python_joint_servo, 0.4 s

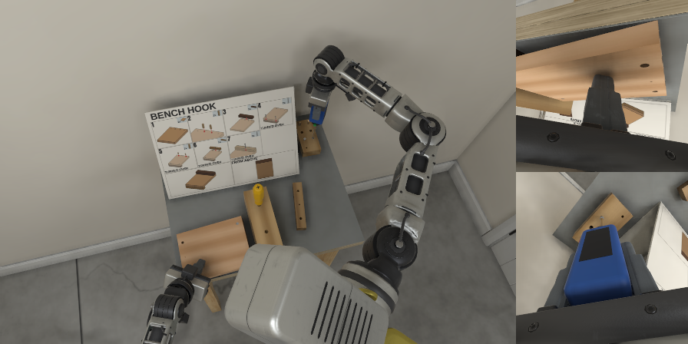R joints 95 80 -90 77 90 -96 -18, 402 -550 199, 0 0 -100, -25 97 0, 42. L joints 59 37 -87 101 72 -34 -14, 435 -12 41, 20 -70 -69, 96 27 1, 0. Torso joints 468. Base. Camera 120 143 1253, 26 -36 -90, -81 -58 0
right.servo_j([1.664, 1.403, -1.566, 1.338, 1.563, -1.672, -0.321])
right.gripper.move(0.042)
left.servo_j([1.023, 0.638, -1.510, 1.765, 1.263, -0.595, -0.250])
left.gripper.move(0.000)
torso.move(0.468)
base.move(0.000, 0.000, 0.000)

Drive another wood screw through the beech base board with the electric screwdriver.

right.servo_j([1.691, 1.398, -1.540, 1.335, 1.553, -1.722, -0.317])
right.gripper.move(0.032)
left.servo_j([1.020, 0.635, -1.517, 1.759, 1.262, -0.602, -0.250])
